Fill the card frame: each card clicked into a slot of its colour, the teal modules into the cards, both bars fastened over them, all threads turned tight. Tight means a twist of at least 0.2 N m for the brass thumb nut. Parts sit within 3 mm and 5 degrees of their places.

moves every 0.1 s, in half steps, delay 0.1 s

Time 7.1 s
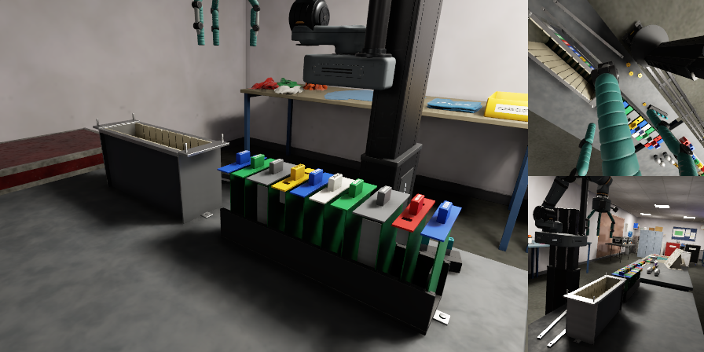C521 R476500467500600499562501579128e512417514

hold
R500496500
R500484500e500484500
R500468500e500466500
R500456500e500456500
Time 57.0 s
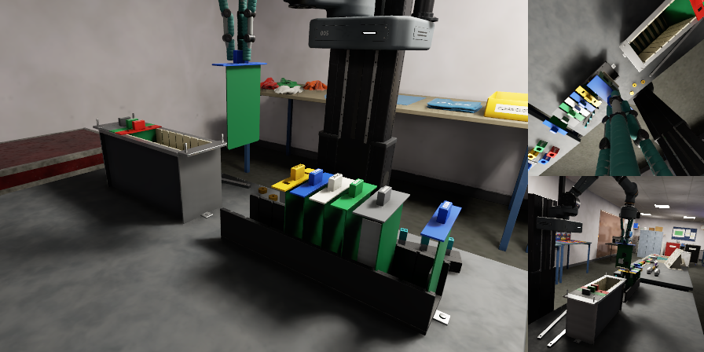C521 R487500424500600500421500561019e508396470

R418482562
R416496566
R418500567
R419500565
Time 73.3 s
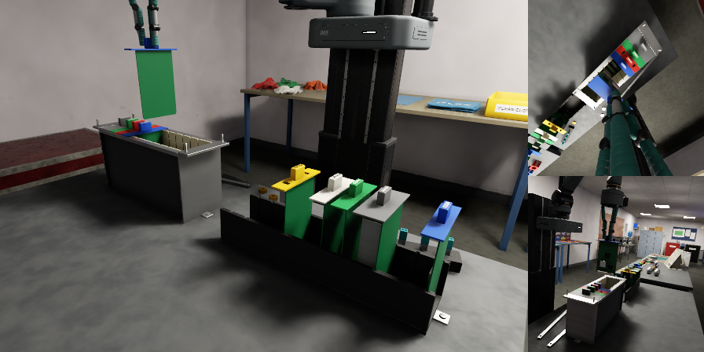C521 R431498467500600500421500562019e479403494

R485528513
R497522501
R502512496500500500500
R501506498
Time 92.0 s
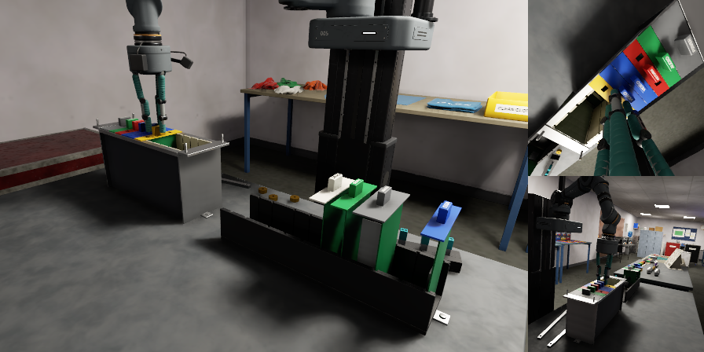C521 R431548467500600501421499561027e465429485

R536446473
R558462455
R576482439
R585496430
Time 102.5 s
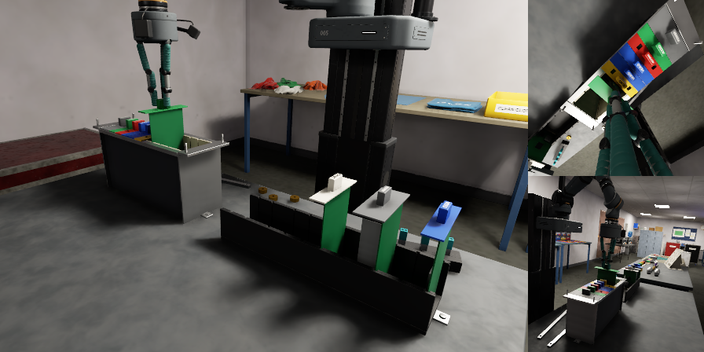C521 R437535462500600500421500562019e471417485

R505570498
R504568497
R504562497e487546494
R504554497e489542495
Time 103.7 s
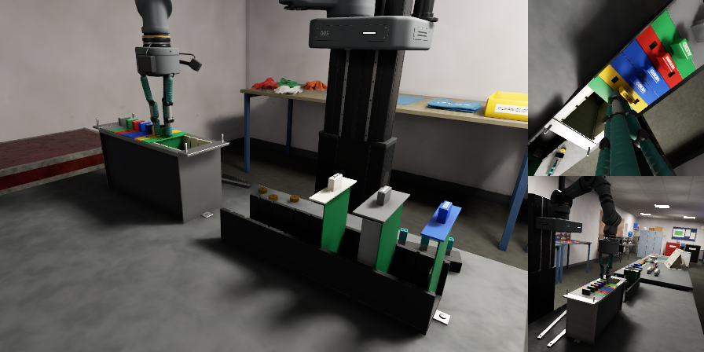C521 R437551462500600500421500562019e466430482

hold
hold
R506494496501498498510
R506494496501498498507
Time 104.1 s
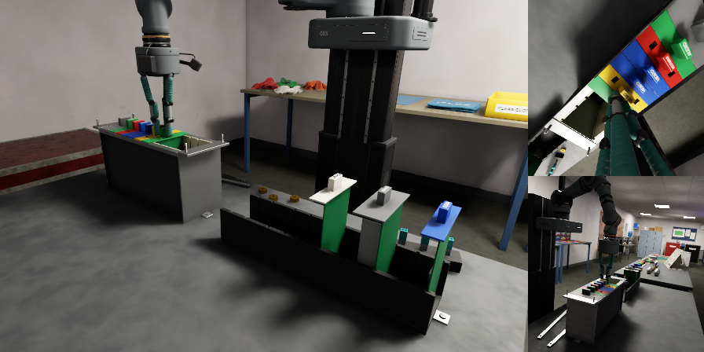C521 R437551462500600500421500562019e466430482

hold
hold
R502484496
R499460497500500500500
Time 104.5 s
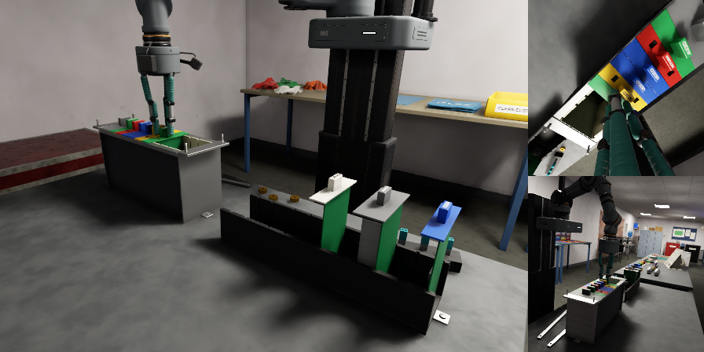C521 R437550462500600500421500561027e467429482

R510444489500500500505
R531442477
R551458460
R568480444
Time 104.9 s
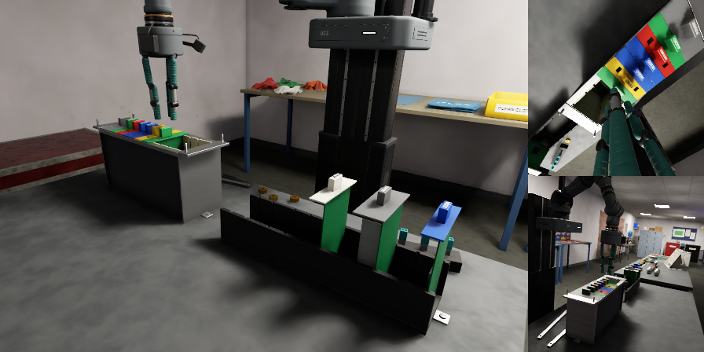C521 R442539459500600500421500561032e471421482

R579496434
R584500432
R584500434
R583500436
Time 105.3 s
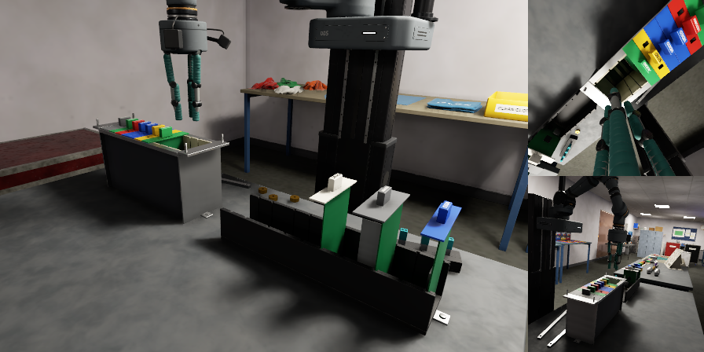C521 R462538443500600500421500561032e484416468

R584500434
R584500434
R582500433
R584500434
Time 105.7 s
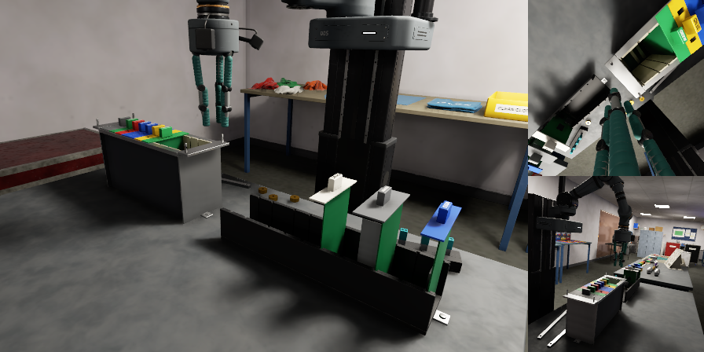C521 R478538431500600500421500561032e492415460

R584500434
R581500435
R582500433
R582500433
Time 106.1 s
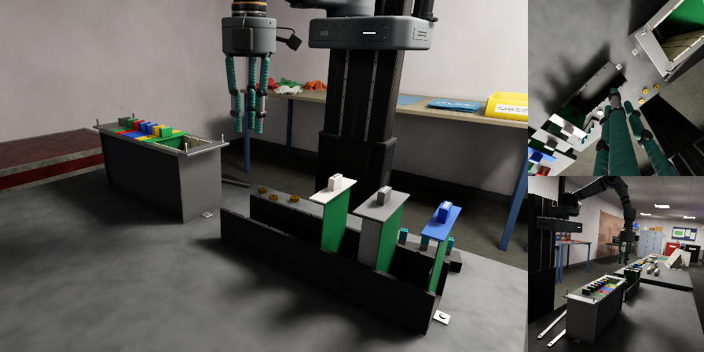C521 R496538417500600501421500561032e505415448

R582500433e557512461
R584500434e558516464
R583500436
R582500433
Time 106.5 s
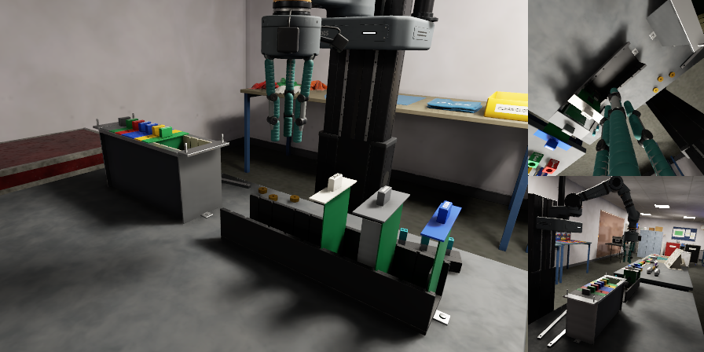C521 R517538401500600501421500561032e522418437

R582500433
R582502433499502502500
R582500433
R584500434
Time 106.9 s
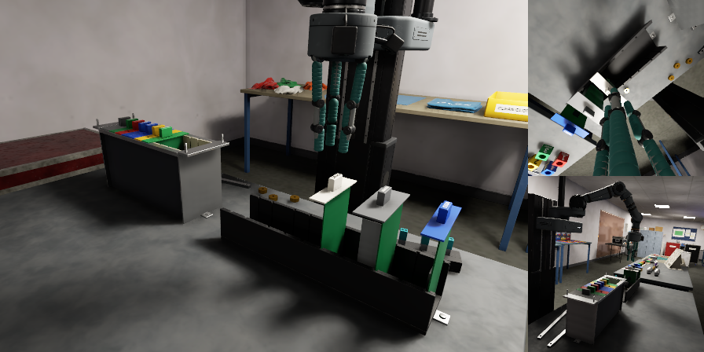C521 R533538388500600501422499562032e532422430

R582500433
R582500433
R582500433
R582500433
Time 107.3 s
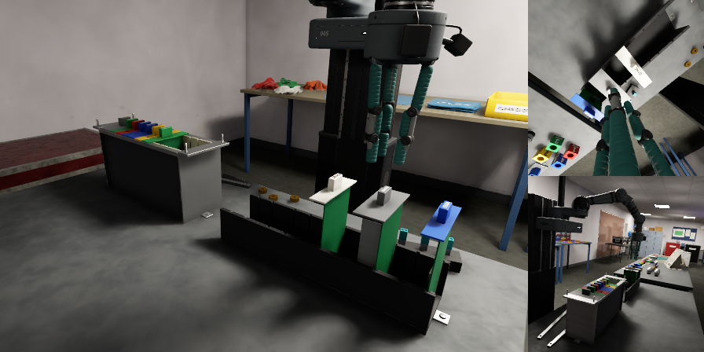C521 R554537372500600501422499562032e549431420

R576506439
R563514449
R543520463
R520524483
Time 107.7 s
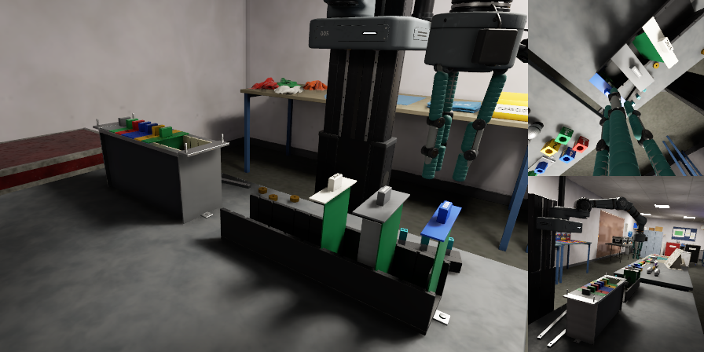C521 R568539362500600501421499562032e558439414

R504522495
R498512499
hold
hold
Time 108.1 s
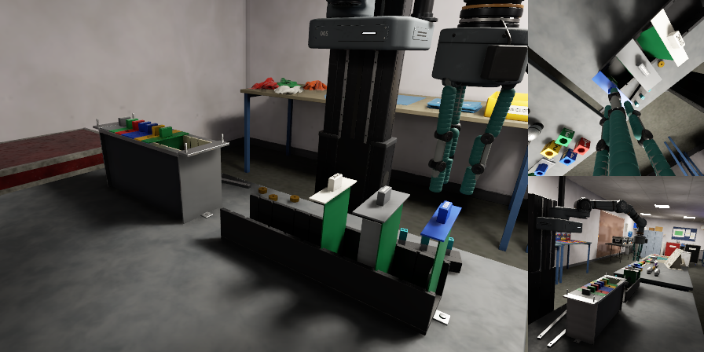C521 R569543361500600500421500562032e561444413

R500516500
R498532499
R498538499
R501536498
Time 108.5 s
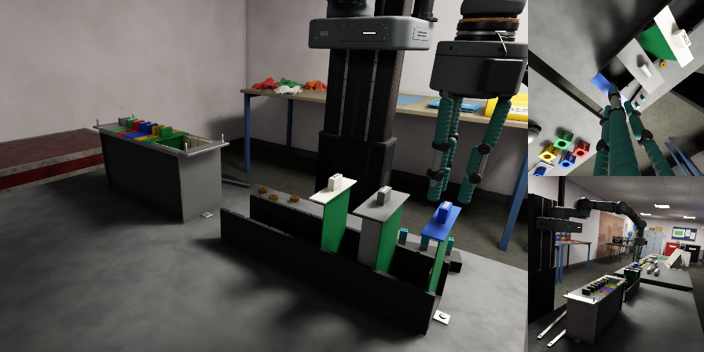C521 R569548361500600501422500562032e561448412

R502534501
R500530500
R498516499
hold
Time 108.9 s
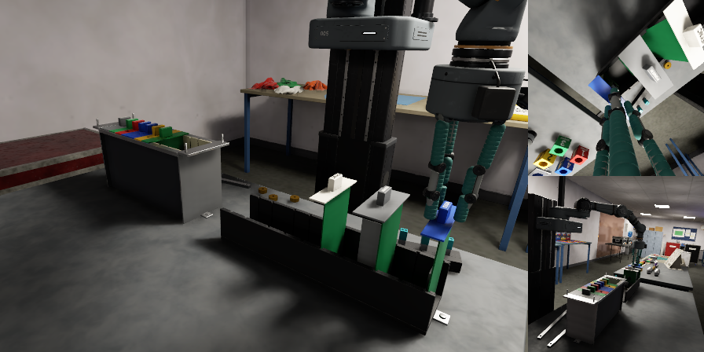C521 R569554361500600501422500562032e561452412

R500500500
R502500501498500499468
hold
hold
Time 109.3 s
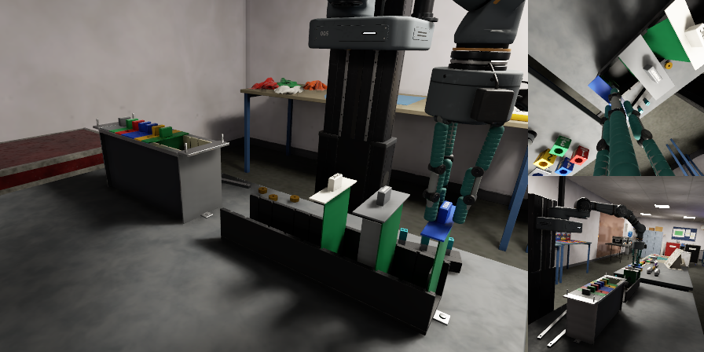C521 R569554361500600500421500562023e561452412

hold
hold
hold
hold
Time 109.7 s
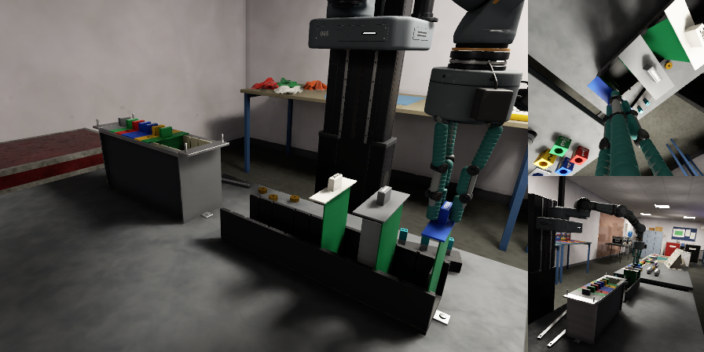C521 R569554361500600500421500562020e561452412

hold
R500494500
R500470500
R498440499
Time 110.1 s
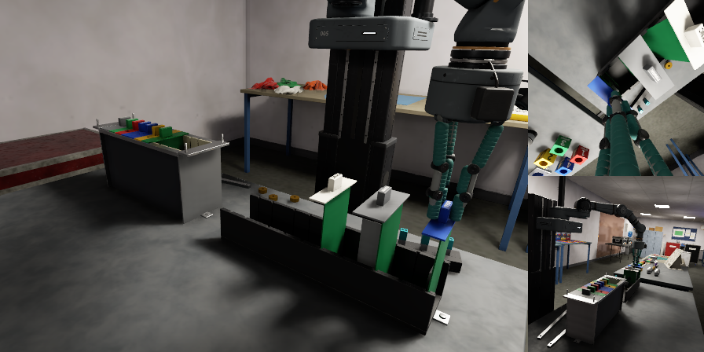C521 R569553361500600500421500562019e561452412

R498412499
R498394499
R498388499
R500390500
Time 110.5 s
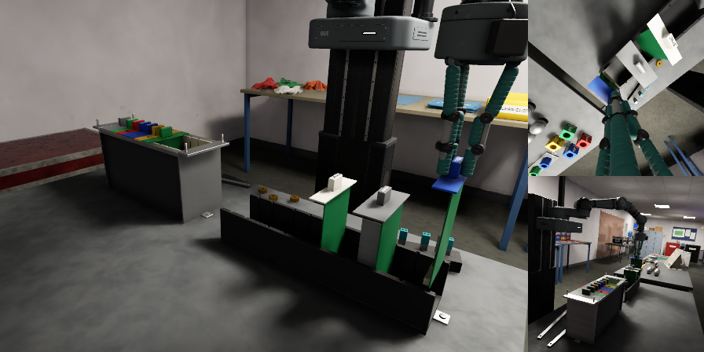C521 R569530360501600499422501562019e560435415

R501390503
R499388502
R490394506
R478406518
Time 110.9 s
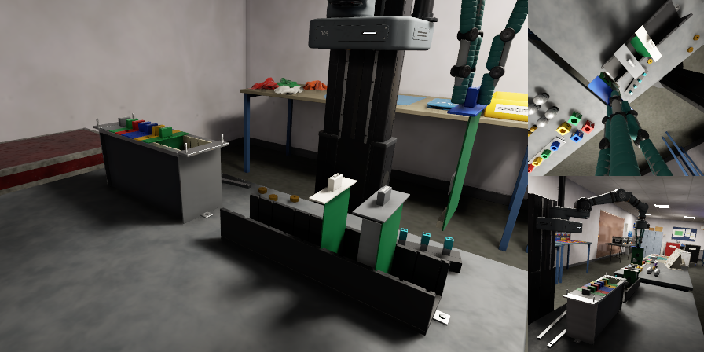C521 R568507361501600499421501562019e560422419

R450438538
R424470561
R412490570
R412496570e433458554
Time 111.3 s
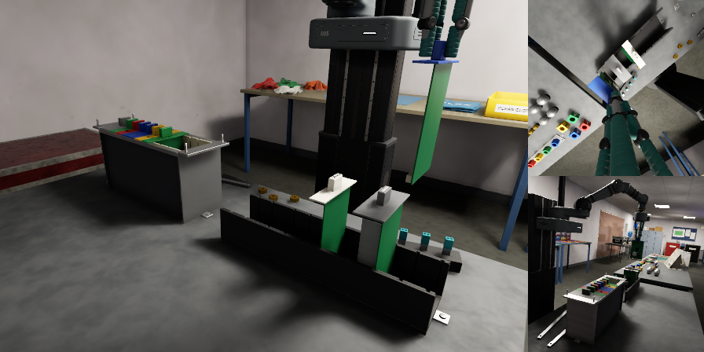C521 R553498372500600498421501562019e549409430

R415500570e434468552
R416500570
R415500570
R415498570
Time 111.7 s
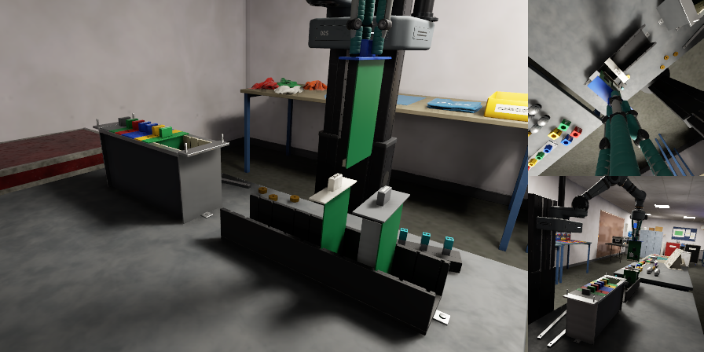C521 R537498385500600499421501562019e539403439

R415498570
R415500570
R415500570
R416498568
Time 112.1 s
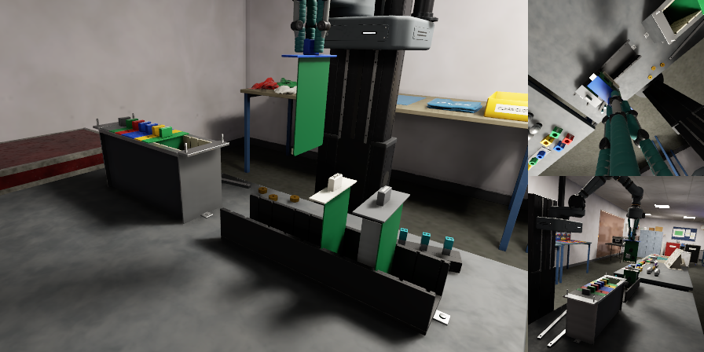C521 R515499402500600499421501562019e524397453

R416498568
R415500570
R413500569
R414500567
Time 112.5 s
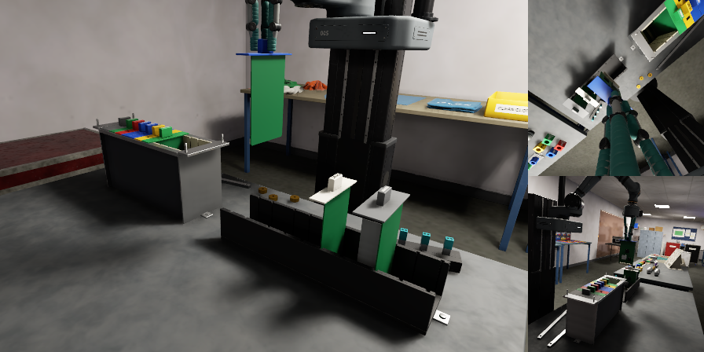C521 R496499416500600499421501562019e514394464

R416500568
R416500568
R415498570
R415498570
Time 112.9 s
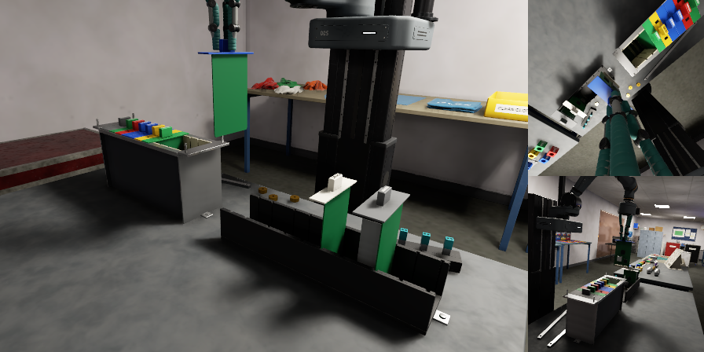C521 R479499429500600499421501562019e507394471

R416500568
R414500567
R414500567
R416502568500500500500
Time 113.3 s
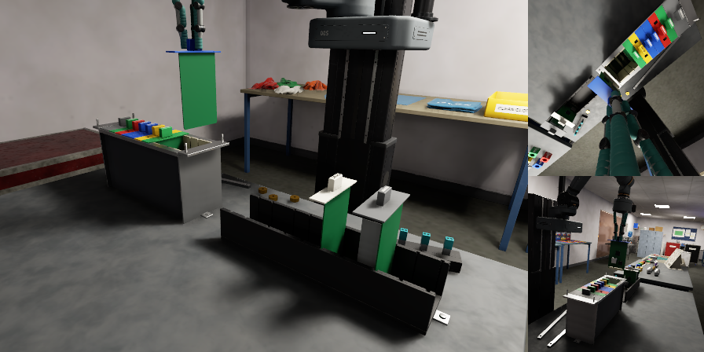C521 R460499444500600500421501562019e497395480

R423504562
R434510552
R460522532
R483530512
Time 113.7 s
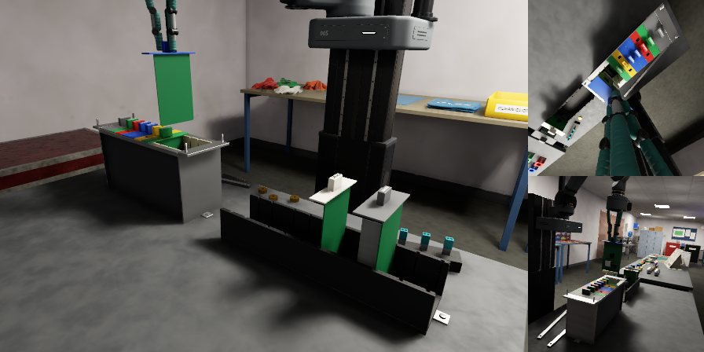C521 R444501457501600499421501562019e487399486

R497524501
R501512498
hold
R502502501
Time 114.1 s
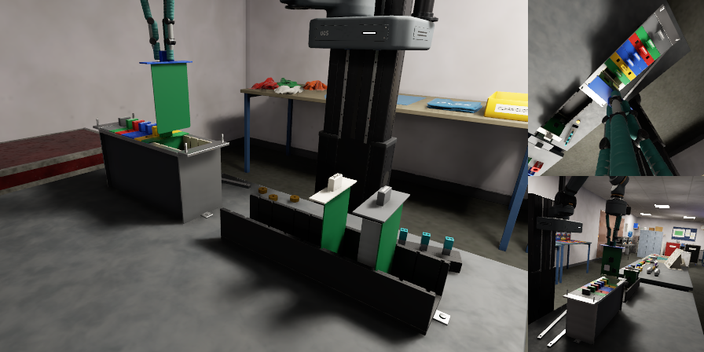C521 R443505457500600500421500562019e484401486

hold
R500500500
hold
hold
R499514502500498500500
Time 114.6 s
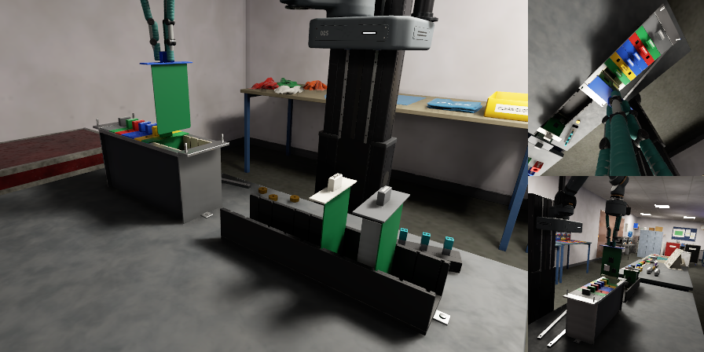C521 R443505457500600500421500562019e484401486

R498528504
R499530502500498500500
R500524500
R502520501
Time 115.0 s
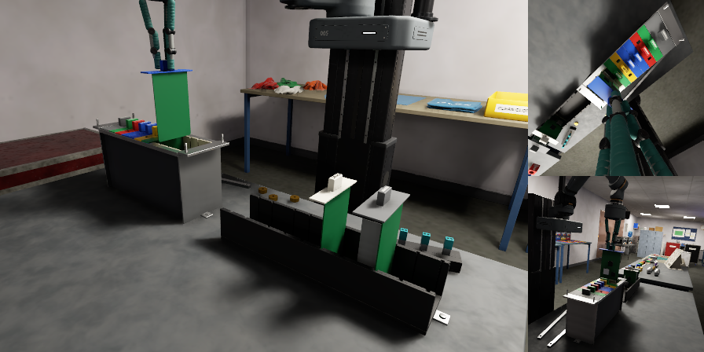C521 R443511457500600500420500561019e482403485

R502516501
R500510500
hold
hold
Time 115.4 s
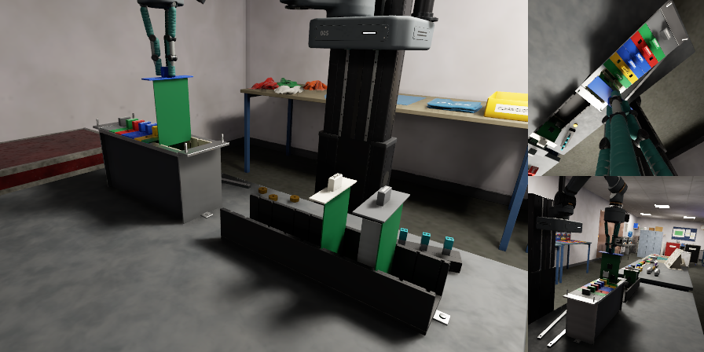C521 R443514458500600500421500561019e481404484

hold
R500524500
R501550498
R501570498
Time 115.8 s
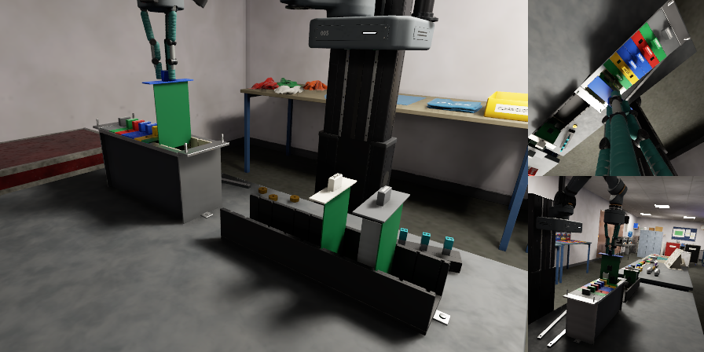C521 R443519457500600500421500561019e479407483

R500580500
R503584499
R503584499
R503578499
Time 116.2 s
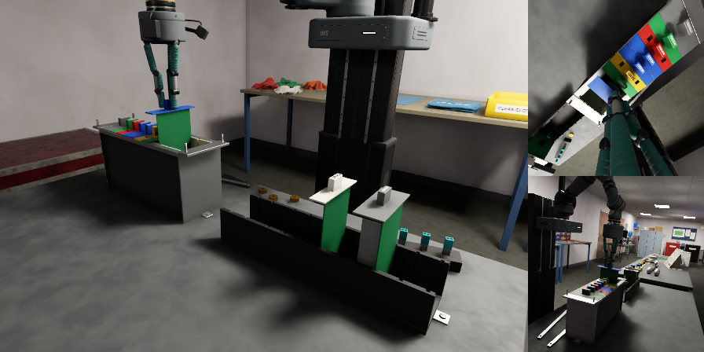C521 R443537458500600500421500561019e473418478

R503568499
R501564498500498500500
R502558496
R502554496
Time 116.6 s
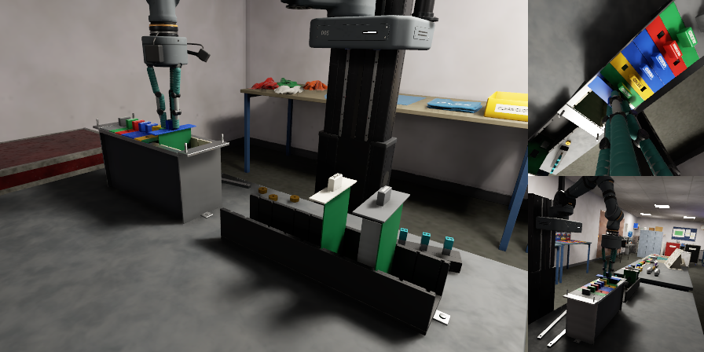C521 R443546458500600499421500561019e470424477

R504548497
R504534497
hold
hold
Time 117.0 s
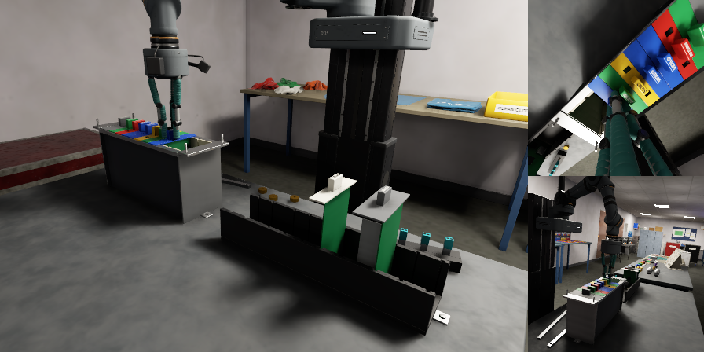C521 R443552458500600499421500561019e468428476

R504520497
R504522497
R504524497
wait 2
R504508497
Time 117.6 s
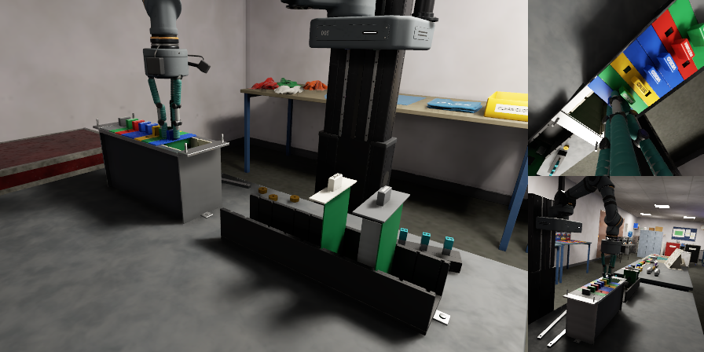C521 R443552458500600499421500561019e468429476

R502496496
R504494497
hold
hold
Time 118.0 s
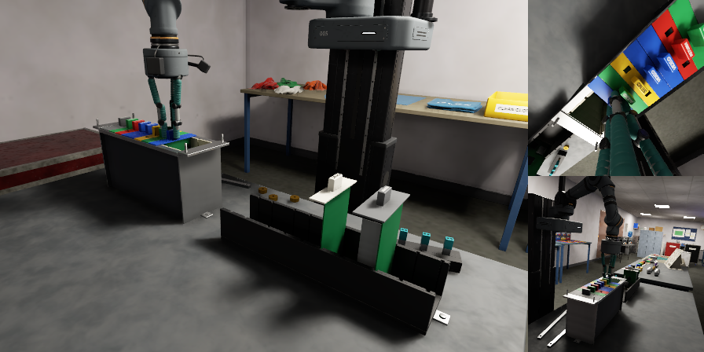C521 R443552458500600499421500561019e469428476

R502494496500498500510
R502494496500498500507
hold
hold
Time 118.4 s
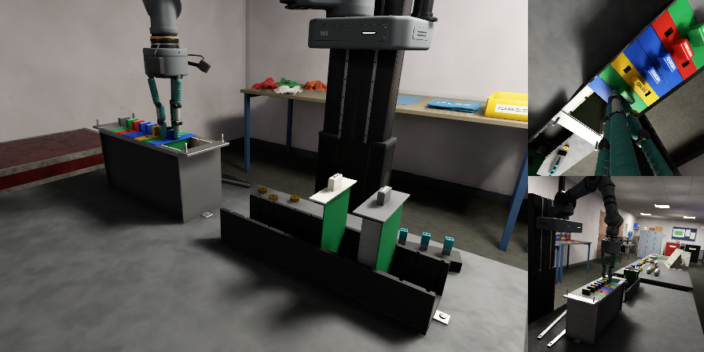C521 R443551457499600499421500561027e469427476

R500486500
R500462500e513474515
R513446491501500498505
R537448474
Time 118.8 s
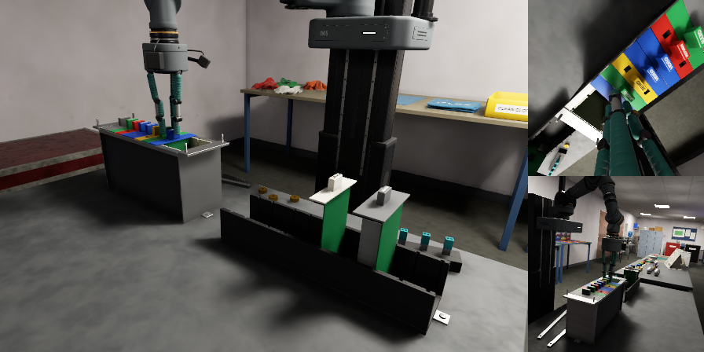C521 R443547457499600500420500561027e470425477

R561464452
R578486436
R587498431
R586500433
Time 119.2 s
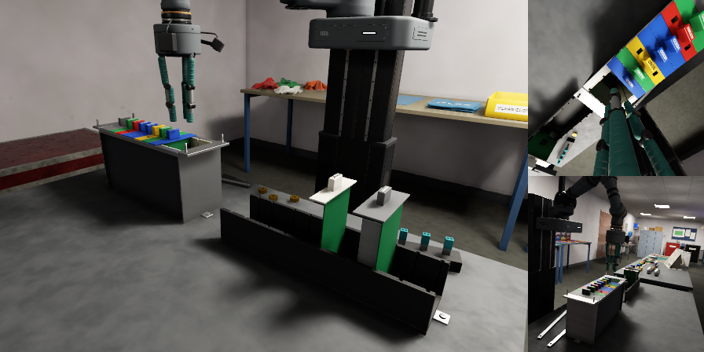C521 R455539448500600500420500561031e479417471

R586500433
R586500433
R587500431500500500500
R587500431
